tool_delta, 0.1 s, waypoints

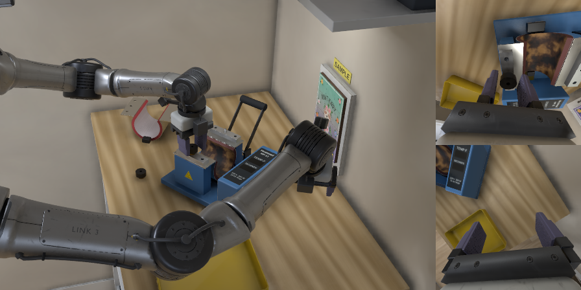R 199 768 1003, 8 88 47, 98 0 -17, 94. L -51 849 1259, 1 100 0, 81 0 59, 38. Camera 1003, 1 56 83, 100 -2 0

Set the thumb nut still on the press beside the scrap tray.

R500500501499500501500 L500500501500500514500
